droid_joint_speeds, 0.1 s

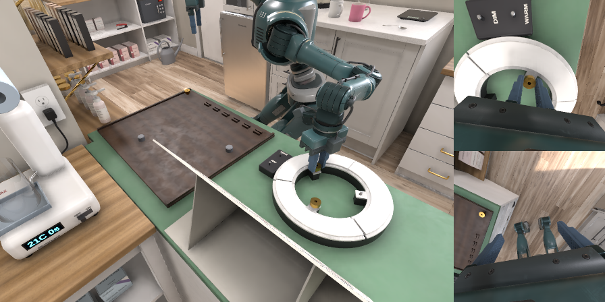R joints 120 18 -92 90 -61 97 -107, 416 -28 233, 0 0 -100, 0 -100 0, 110. L joints 106 147 -83 95 77 -106 -112, -36 663 51, 1 0 -100, -84 -54 -1, 24. Torso joints 301. Base. Camera 130 1200 559, 11 -75 -65, -99 -11 -5

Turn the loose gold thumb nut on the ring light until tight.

[0.00, 0.00, 0.00, 0.00, 0.00, 0.00, 0.00, 0.00, 0.00, 0.00, 0.00, 0.00, 0.00, 0.00, 0.00, 0.67, 0.000, 0.000, 0.000, 0.00]
